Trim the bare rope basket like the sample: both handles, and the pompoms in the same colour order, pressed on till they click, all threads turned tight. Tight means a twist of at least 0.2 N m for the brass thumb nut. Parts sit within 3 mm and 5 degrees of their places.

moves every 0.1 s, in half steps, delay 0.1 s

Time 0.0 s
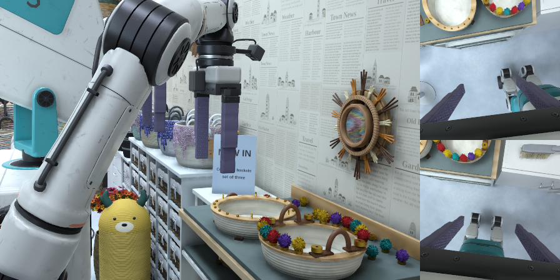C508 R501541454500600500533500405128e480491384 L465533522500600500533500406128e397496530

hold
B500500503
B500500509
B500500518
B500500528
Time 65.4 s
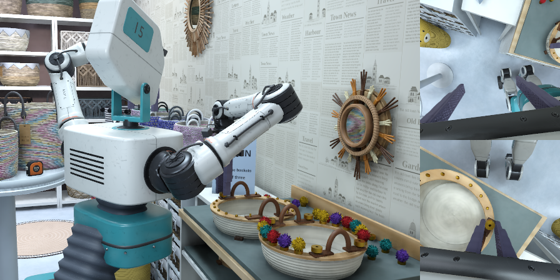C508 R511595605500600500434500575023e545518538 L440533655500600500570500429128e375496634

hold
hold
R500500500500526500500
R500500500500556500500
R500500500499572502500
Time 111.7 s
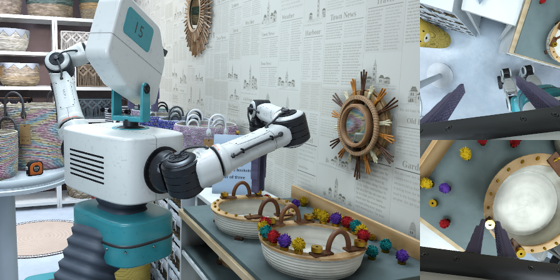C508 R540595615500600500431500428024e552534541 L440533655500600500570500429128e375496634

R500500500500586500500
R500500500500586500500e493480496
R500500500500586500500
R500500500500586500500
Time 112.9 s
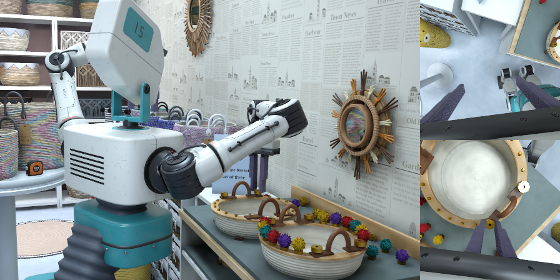C508 R540595615500600500430500572024e549527540 L440533655500600500570500429128e375496634

R500500500500548500500
R500500500500548500500
R500500500500548500500e492486503
R500500500500548500500
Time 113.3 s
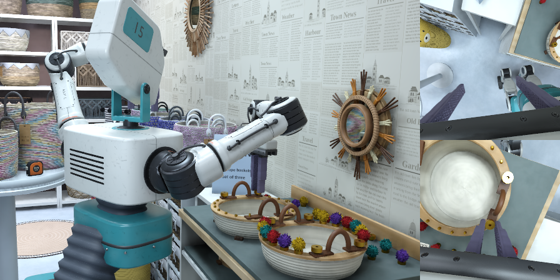C508 R540595615499600500460500592024e548525540 L440533655500600500570500429128e375496634

R500500500498548499500
R499500502500542500500
R499500502500530500500
R499500502500520500500
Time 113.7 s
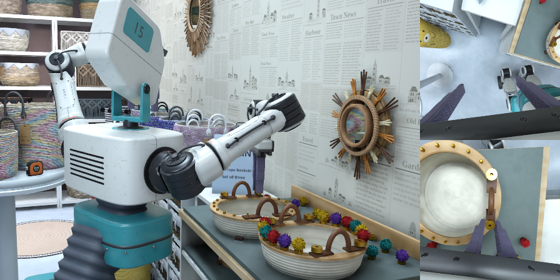C508 R540595614500600500488500599024e547523540 L440533655500600500570500429128e375496634

R499500502500518500500
R499500502502516501500
R501500503502516501500
R501500503500524500500
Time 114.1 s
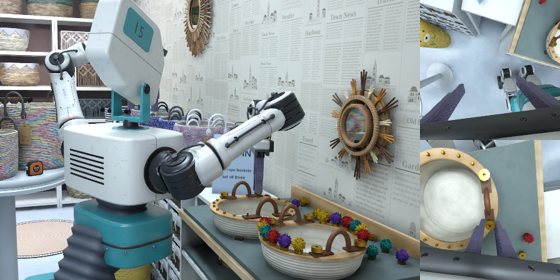C508 R540595614500600500501500600024e547523540 L440533655500600500570500429128e375496634

R499500502500536500500
R499500502500544500500
R499500502500548500500
R500500500500540500500
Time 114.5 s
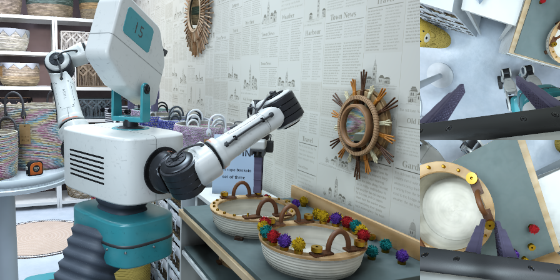C508 R540595615500600500531501595024e546521540 L440533655500600500570500429128e375496634

hold
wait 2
R502500501500502500510
R502500501500502500507
hold
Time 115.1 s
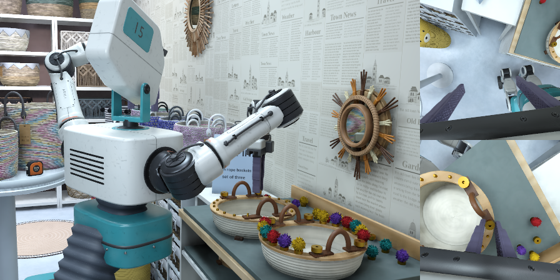C508 R540595615500600500538500592024e545521540 L440533655500600500570500429128e375496634

hold
hold
hold
R499500497500474500500
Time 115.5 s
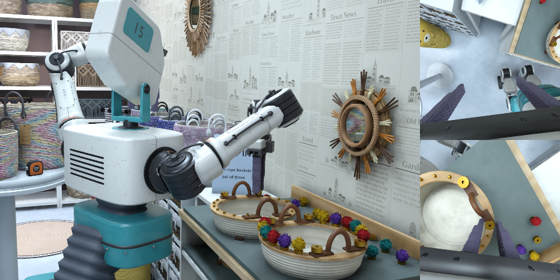C508 R541595615500600500539500592031e545521540 L440533655500600500570500429128e375496634

R498500499500428500500
R500496500500396500500e508512497
R502486501501388498500
R500482500500386500500
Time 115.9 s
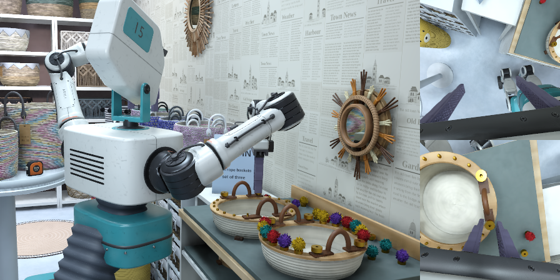C508 R540594615500600500482500598031e547523540 L440533655500600500570500429128e375496634

R500482500500386500500
R502486501502386501500
R500494500500388500500
R500500500500388500500e505512503
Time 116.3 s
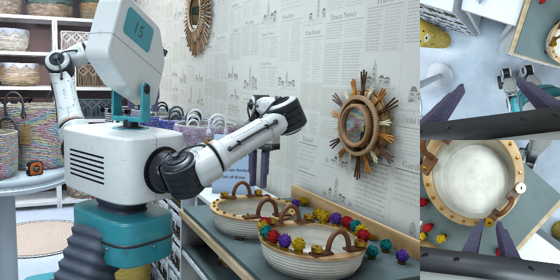C508 R541591615500600500413500549031e549527540 L440533655500600500570500429128e375496634

R499500502500386500500
R500500500500386500500
R500502500500386500500
R500500500500386500500
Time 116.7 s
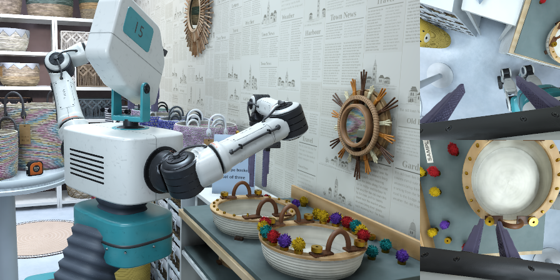C508 R540591615500600500406500465031e550531541 L440533655500600500570500429128e375496634

R500500500500386500500
R501504498500386500500e504512500
R500512500500386500500
R500518500500388500500
